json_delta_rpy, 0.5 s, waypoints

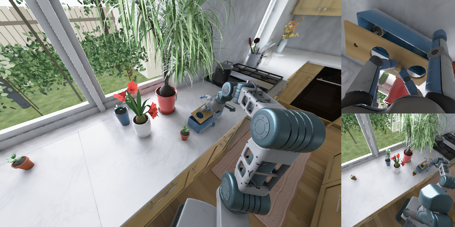R 623 277 1053, 32 36 -87, -75 66 0, 11, tips 0 -15 156, 109 0 150, 0 15 156, -97 0 156. Base. Head 30 43. Camera 12 204 1555, 63 36 -69, 50 -87 0

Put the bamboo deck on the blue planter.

{"arm": {"position": {"x": 2.5, "y": 3.7, "z": -8.0}, "rotation": {"roll": -1.0, "pitch": 7.3, "yaw": 0.4}, "grip": 0.00, "thumb": {"thumb_x": 0.0, "thumb_y": 20.7, "thumb_z": -12.5}, "index": {"index_x": 0.3, "index_y": 0.0, "index_z": -0.3}, "middle": {"middle_x": 0.0, "middle_y": -31.3, "middle_z": -21.7}, "ring": {"ring_x": 0.4, "ring_y": 0.0, "ring_z": 0.2}}}
